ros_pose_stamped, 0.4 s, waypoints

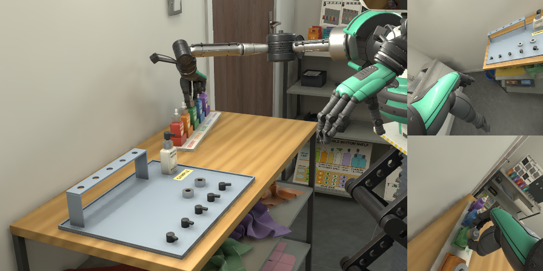R 572 -482 106, 0 -1 -100, -43 -90 1, 22, tips 15 27 124, 24 64 126, 6 64 125, -10 42 56, -22 42 51. L 370 363 275, 0 0 -100, -100 0 0, 96, tips 15 12 123, 21 -106 124, 4 -106 125, -13 -107 122, -28 -104 102. Base. Camera 797 1288 636, -14 -93 -34, -99 16 -3
right_pose: {position: {x: 0.5718, y: -0.4822, z: 0.1055}, orientation: {x: 0.976, y: -0.219, z: 0.000, w: 0.003}}
right_gripper: {position: 0.0223}
right_thumb: {thumb_x: 0.0148, thumb_y: 0.0266, thumb_z: 0.1239}
right_index: {index_x: 0.0241, index_y: 0.0640, index_z: 0.1258}
right_middle: {middle_x: 0.0063, middle_y: 0.0638, middle_z: 0.1253}
right_ring: {ring_x: -0.0100, ring_y: 0.0422, ring_z: 0.0561}
right_little: {little_x: -0.0217, little_y: 0.0416, little_z: 0.0512}
left_pose: {position: {x: 0.3702, y: 0.3632, z: 0.2746}, orientation: {x: 0.707, y: -0.707, z: 0.000, w: 0.000}}
left_gripper: {position: 0.0960}
left_thumb: {thumb_x: 0.0150, thumb_y: 0.0120, thumb_z: 0.1231}
left_index: {index_x: 0.0211, index_y: -0.1057, index_z: 0.1242}
left_middle: {middle_x: 0.0040, middle_y: -0.1062, middle_z: 0.1253}
left_ring: {ring_x: -0.0126, ring_y: -0.1069, ring_z: 0.1215}
left_little: {little_x: -0.0281, little_y: -0.1044, little_z: 0.1022}
base: {forward: 0.0000, left: 0.0000, turn_left: 0.000}

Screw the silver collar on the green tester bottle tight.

right_pose: {position: {x: 0.5721, y: -0.4820, z: 0.1061}, orientation: {x: 0.989, y: -0.145, z: 0.000, w: 0.003}}
right_gripper: {position: 0.0252}
right_thumb: {thumb_x: 0.0149, thumb_y: 0.0252, thumb_z: 0.1241}
right_index: {index_x: 0.0241, index_y: 0.0650, index_z: 0.1258}
right_middle: {middle_x: 0.0064, middle_y: 0.0648, middle_z: 0.1253}
right_ring: {ring_x: -0.0101, ring_y: 0.0424, ring_z: 0.0558}
right_little: {little_x: -0.0211, little_y: 0.0408, little_z: 0.0518}
left_pose: {position: {x: 0.3702, y: 0.3635, z: 0.2744}, orientation: {x: 0.707, y: -0.707, z: 0.000, w: 0.001}}
base: {forward: -0.0001, left: -0.0001, turn_left: 0.000}
